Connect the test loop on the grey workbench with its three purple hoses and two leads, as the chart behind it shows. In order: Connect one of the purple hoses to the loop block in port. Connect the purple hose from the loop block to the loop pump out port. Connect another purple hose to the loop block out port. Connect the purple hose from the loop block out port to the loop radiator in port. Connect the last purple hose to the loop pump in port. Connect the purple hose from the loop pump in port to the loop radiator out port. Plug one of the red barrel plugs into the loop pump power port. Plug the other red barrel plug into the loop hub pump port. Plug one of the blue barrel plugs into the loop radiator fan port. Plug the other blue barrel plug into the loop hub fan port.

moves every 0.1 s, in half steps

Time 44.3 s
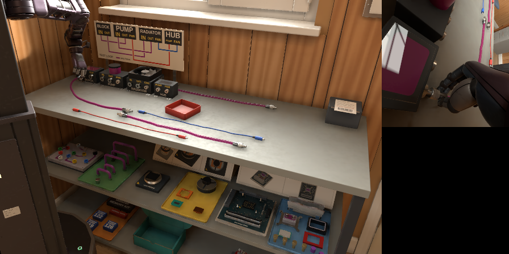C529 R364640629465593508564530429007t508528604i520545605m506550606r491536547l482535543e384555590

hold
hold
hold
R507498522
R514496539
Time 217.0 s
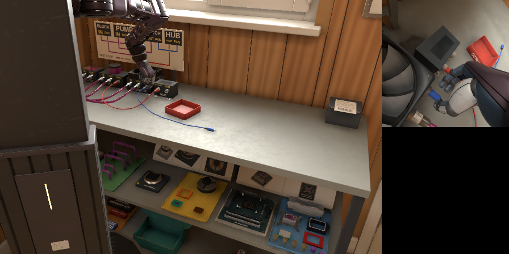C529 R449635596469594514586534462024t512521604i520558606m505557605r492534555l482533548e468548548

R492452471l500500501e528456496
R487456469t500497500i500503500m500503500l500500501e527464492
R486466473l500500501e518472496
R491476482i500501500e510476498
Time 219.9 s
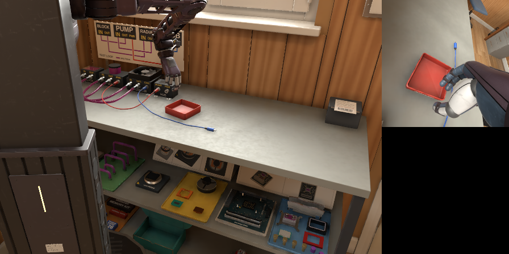C529 R483623561486597521554525420031t512518604i520561606m505561605r492534556l482533550e500534524

R543500441491538496500
R541502441491538496500
R543504441491538496500
R541508441491538496500
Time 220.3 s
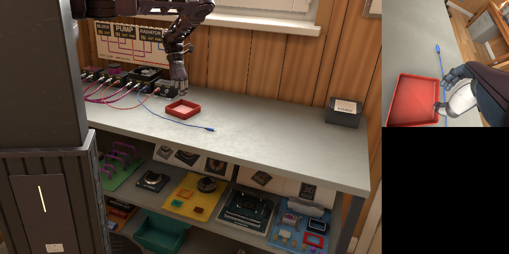C529 R491623550493598518534519408031t512518604i520561606m505561605r492534556l482533550e506535516

R543510441490538499500
R543512441490538499500
R544514442490538499500
R542516443490538499500
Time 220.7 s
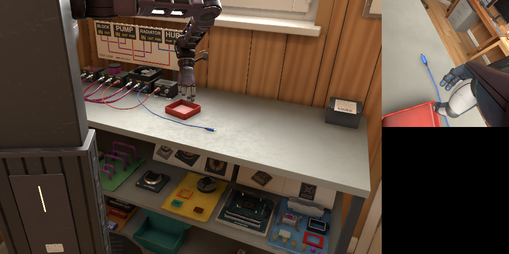C529 R502626537499599512505512401031t512518604i520561606m505561605r492534556l482533550e510536508

R542516443491538500500
R544518442491538500500
R544520442489538501500
R540520444490536503500
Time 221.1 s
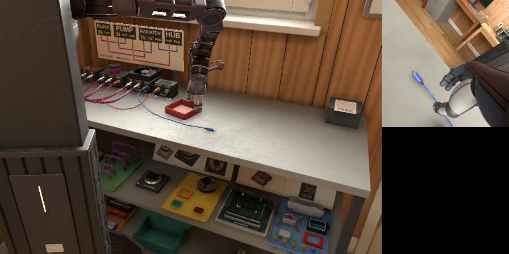C529 R511630525501600505478505403031t512518604i520561606m505561605r492534556l482533550e513537502

R538518448492532502500
R530514459494524501500
R520510473496516502500
R509504488498510501500
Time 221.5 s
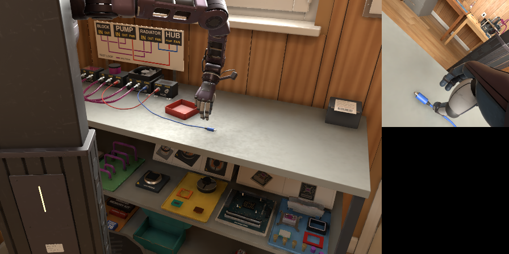C529 R517633517500600500461500408031t512518604i520561606m505561605r492534556l482533550e514539498

hold
R497498499
hold
hold
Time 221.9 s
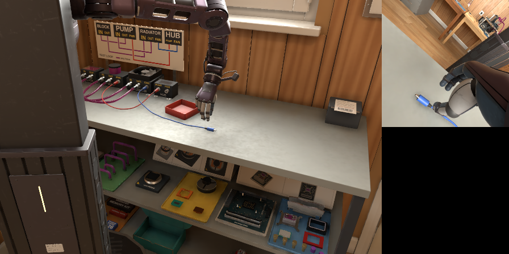C529 R518633516500600500459500409031t512518604i520561606m505561605r492534556l482533550e514539498

R503518501t501503500i500498500m500498500
R507536501t501508499i500495499m500496499r500500498l500501498
R509550500t500503500i500498500m500499500r499500500l500501500
R509554500t500507499i499496499m500497499r500500498l500500499
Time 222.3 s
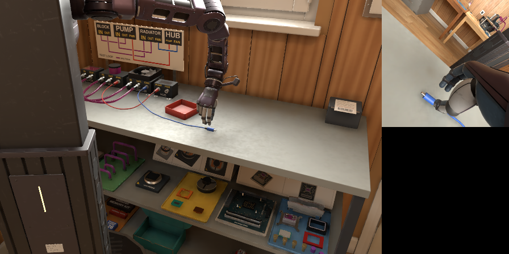C529 R519638516500600500459500409023t513522604i520558605m505558605r492534555l482533549e512543502

R504546500t500502500i500496500m500496500r500500501l500500501
R500534500
R498518501t500501501i500497501m500496501
Rt500502501i500496501m500496501
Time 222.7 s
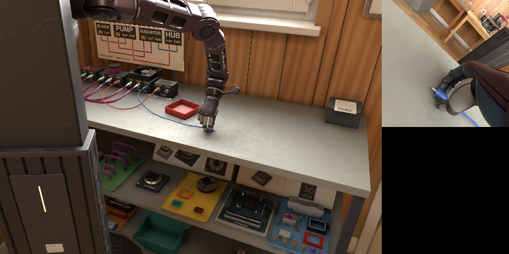C529 R520647516500600500459500409016t513525604i520554605m505554605r492534556l482533550e509549506

Ri500495500m500496500
Rt500505500i500494500m500495500
Rt500506500i500492500m500495500
Rt500506500m500495500
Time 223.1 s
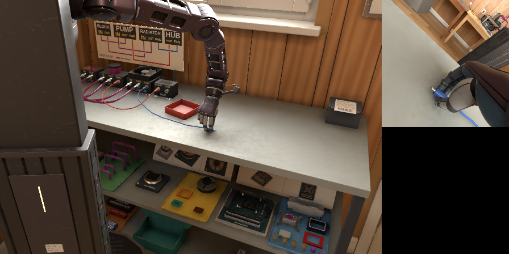C529 R520646516500600499459499409010t513527605i520549607m505550606r492534556l482533550e509549506

Rt500505499i500496499m500498499
Rt501511496i499494497m500496497r500500498l500500499
Rt501517493i498492495m500493495l500500498
Rt502518493i498490496r500500497l501500498
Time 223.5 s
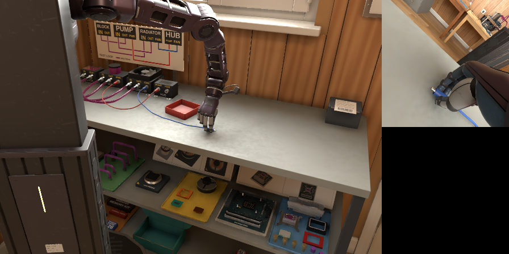C529 R520646516500600499459499409008t513528605i520549606m505549605r492534554l482533549e509549506

Rt502518494i498489496m499491497l501500498
R498494501t502517494m499491497r500500498l501500498
R498476501r500500498
R495452503502498499500
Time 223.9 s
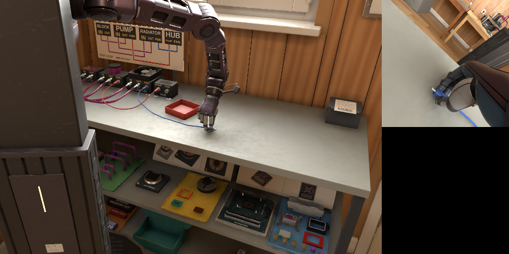C529 R520645516500600500459500409008t513528605i521548606m505549606r492534552l483533547e510548505

R488430507504492498500r500500498l500500498
R474434514505484497500
R457458525509474495500
R446482534512466496500r500500498l500500498
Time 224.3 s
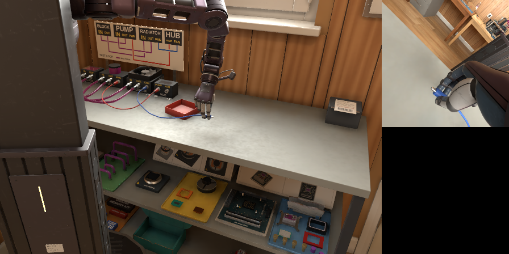C529 R517634518501600503466503406008t513528605i521548606m505549606r492534550l482533545e514539499

R442492536514462497500
R440496537514462497500
R442496536515462499500r499501499l500501499
R442496536513462500500
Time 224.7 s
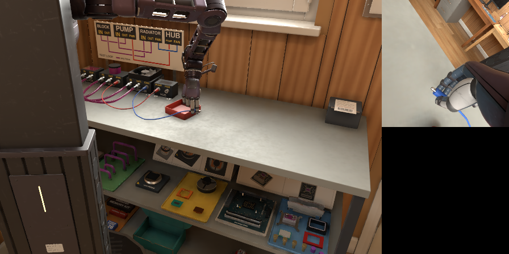C529 R504632527501599514495514401008t513528605i521548606m505549606r492534548l482534543e513538501

R443496538512462501500
R444498539512462501500
R447500540513462502500t503518493r500501499l500501500
R448500539511462503500
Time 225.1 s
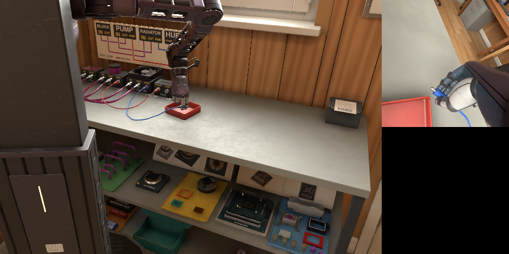C529 R493632535496597522522523405008t513528605i521548606m505549606r491535548l482534543e511539507

R449500541511462503500
R450502543508462502500
R454502545506460503500
R457504546506460503500
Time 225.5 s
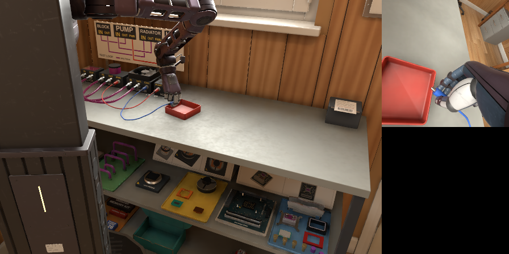C529 R484633543488596526543528414008t513528605i521548606m505549606r491536547l482535543e506540514

R458504545505460502500
R458506545504462503500
R458506548504460503500
R460506549503460501500
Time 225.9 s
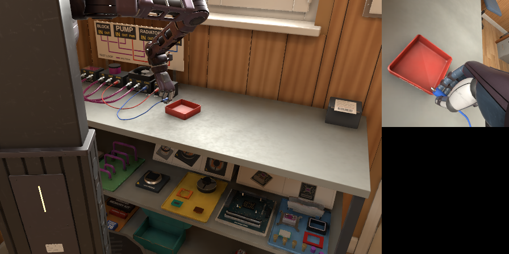C529 R475634554478595523567532433008t513528605i521548606m505549606r491536547l482535543e500542522

R460506549503460501500e465500540
R464508551503462501500
R468510558503462501500
R481512562501470502500
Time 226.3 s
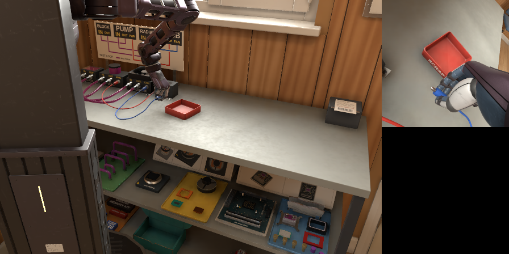C529 R467636565472594517582533454008t513528605i521548606m505549606r491536547l482535543e492543530

R499514566501480502500
R512516560501490502500
R514512547
R511508528
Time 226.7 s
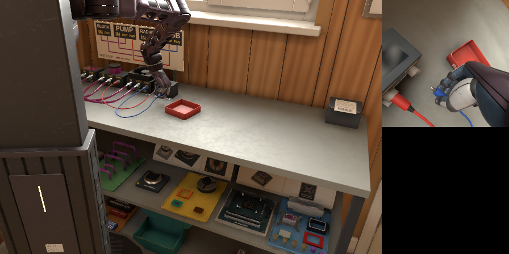C529 R468639577469594514586534462008t513528605i521548606m505549606r491536547l482535543e486546534

R507502512
hold
R499498498502500499500
hold
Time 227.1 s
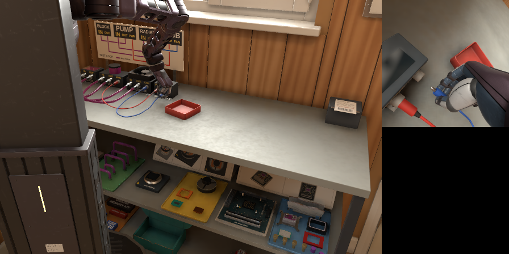C529 R469640579469594515586534462008t513528605i521548606m505549606r491536547l482535543e485547535

hold
R504498507497502499500
R509496516494502501500t503518494i497489496m499491495r500501500
R510496522492504502500
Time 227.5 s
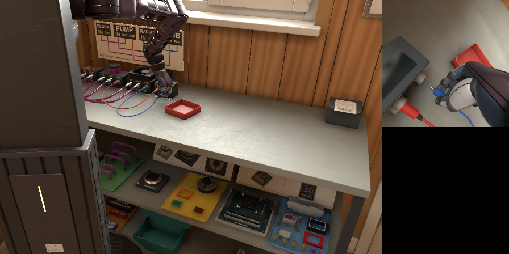C529 R470639580469594513586534461008t513528605i521548606m505549606r491536547l482535543e484548535

R509496520495504503500
R505498513
hold
hold
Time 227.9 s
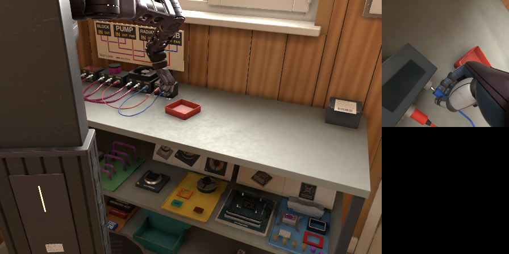C529 R472639583468594512584534459008t513528605i520548606m505548605r492536547l482535543e481549537

hold
R501498497505496497500
R502498499511494494500
R503498501
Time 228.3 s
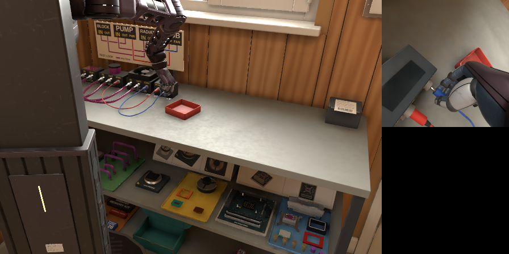C529 R472639583470594515586534462008t513528605i520548606m505548605r492536547l482535543e483548536

R502498504504498498500
R501498506
R499498507
R500498504t502518493m500493497
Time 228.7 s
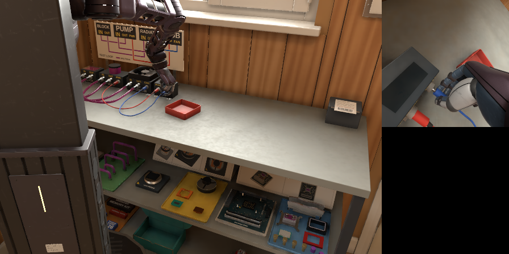C529 R472639584470594515587533463008t513528605i520548606m505548605r492536547l482535543e482548536

hold
hold
hold
R498498505t503522491i498487494m500490495
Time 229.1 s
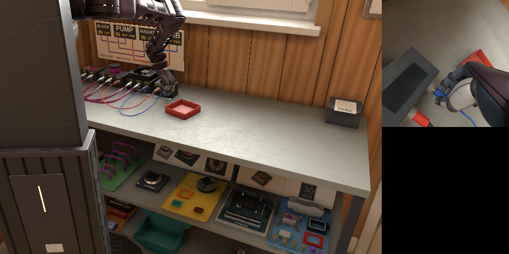C529 R473639584470594515587533463008t512528605i520548606m505548605r492536547l482535543e482548536

R498498508t505534482i496481491m499485491
R500498513t507540475i495477488m498481489
R501496518t507540475
R500496516i494477488m498480488
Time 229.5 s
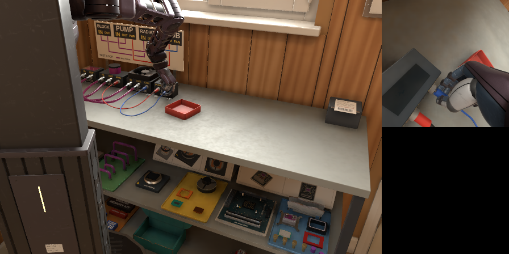C529 R473639585470594514587533463006t511530604i520548606m506548605r492536547l482535543e481549537

Rt509539475
hold
hold
R499496514
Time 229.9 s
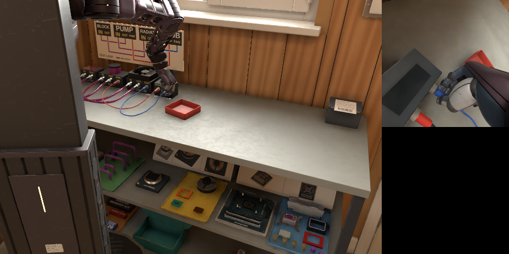C529 R473639586470594514587533463006t511530604i520548606m504548605r492536547l482535543e480549537

R500496516
hold
R499498514
R498498513
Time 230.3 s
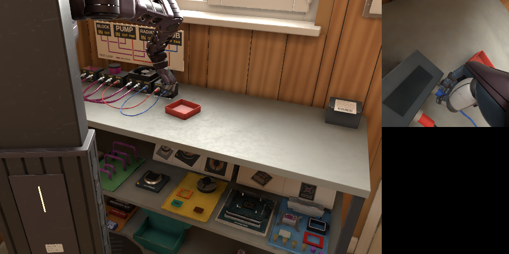C529 R473639587470594514587533463006t512530604i520548606m504548605r492536547l482535543e480550537

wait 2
Ri495475487
hold
R497498506t504522491i498487495m500489495
R498498501500500500500t500499500i500499500m500499500
R499498498t500498500i500502500m500502500
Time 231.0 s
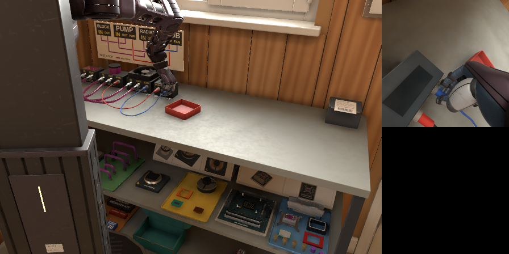C529 R473639586470594515587533463007t512529604i520549606m504549605r492536547l482535543e480550537

Rt500496500i500504500m500504500
Rt500493499i500510499m500509499r500500501l500500501
Rt501493500i499509499m500509500r500498505l500500503
Rt501496500i500505499m501504500r500499503l500499503
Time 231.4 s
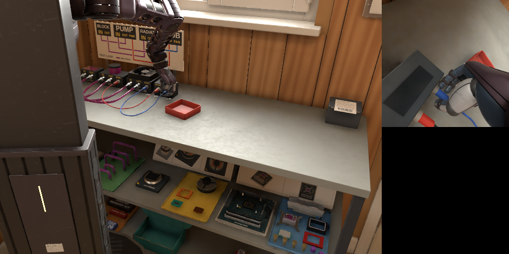C529 R473639587470594514587533463022t512522604i520557606m504557605r492536549l482535544e480549537

Rr500498505l501498505
Ri500499500r500499504l501498503
R498496496i500499500r500499504
R503484494l500500501
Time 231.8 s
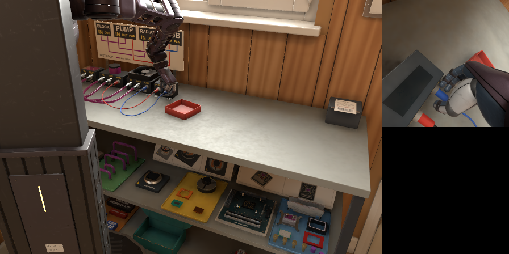C529 R473639586470594514587533463024t512521604i520558605m505557605r492534554l482533548e480549537

R507468492t500499500i500501500m500501500l500500502
R506456486i500501500
R499452478t500496500i500504500m500505500
R490446465m500504500
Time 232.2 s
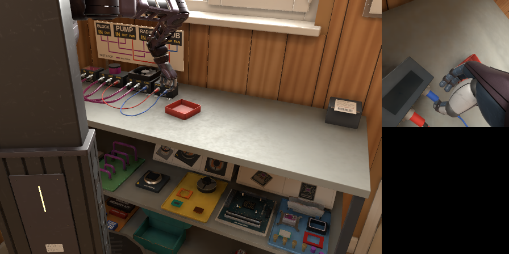C529 R474632584470594515587533463027t512520604i520559605m505559605r492534555l482533550e486543535

R481442451t500494500i500506500m500506500
R472434440t500494500i500506500m500505500e542450473
R468428433t500494500i500505500m500505500e538448473
R467424431t500493500i500507500m500507500e533444473
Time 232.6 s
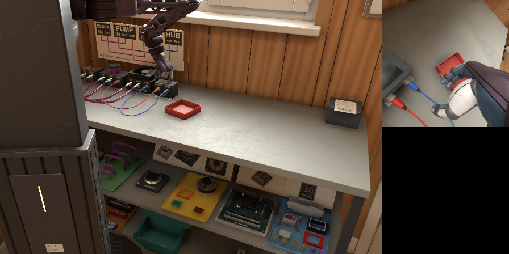C529 R469619573470594515587533463040t512513604i520566605m505566605r492534555l482533550e494534530

R467424431i500504500m500505500
R468428433t500492500i500507500m500508500e521444475
R471436438t500495500i500504500m500504500e509444484
R477450453497500499500t500495500i500506500m500505500e505458488
